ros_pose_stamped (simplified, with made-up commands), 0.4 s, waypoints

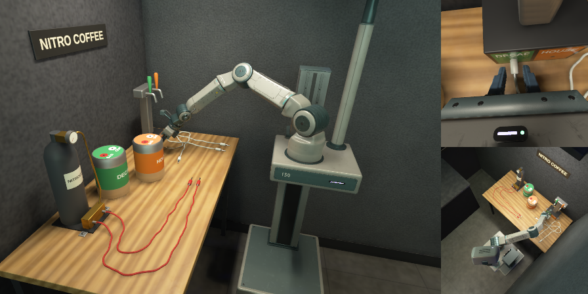R -80 -727 60, 2 -59 -81, -100 -2 0, 30. Base. Camera 1192 -129 738, -87 -19 -45, -23 97 4
pose: {position: {x: -0.0796, y: -0.7275, z: 0.0597}, orientation: {x: 0.680, y: -0.664, z: 0.223, w: 0.215}}
gripper: {position: 0.0296}
base: {forward: 0.0000, left: 0.0000, turn_left: 0.000}

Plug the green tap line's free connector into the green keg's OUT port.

pose: {position: {x: -0.0781, y: -0.7132, z: 0.0870}, orientation: {x: 0.625, y: -0.621, z: 0.435, w: 0.184}}
